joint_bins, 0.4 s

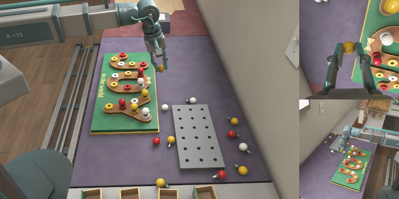R joints 38 93 69 69 -2 -80 90, 558 -401 890, 15 -16 -98, -78 59 -22, 24. Torso joints 593. Base. Camera -62 -899 1457, 54 49 -69, 67 -74 0

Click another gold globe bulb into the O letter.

86 122 104 104 72 122 162 0 128 128 128 128
